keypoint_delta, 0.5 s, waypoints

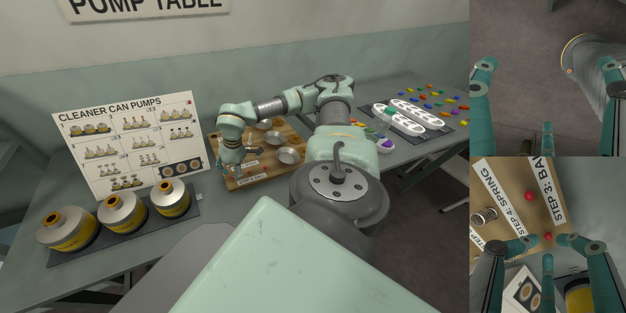R -7 521 392, 0 100 0, -53 0 -85, 29, tips 0 -23 146, 19 11 147, -20 11 147. L -458 378 -196, 0 100 0, 35 0 94, 142, tips 0 82 147, 71 -41 147, -71 -41 147. Base. Head -50 48. Camera 566, 0 74 67, 100 0 0

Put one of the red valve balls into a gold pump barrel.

R499530500493500485511500515t500508500i491495500m508496500 L500500500 B500500500 E501500
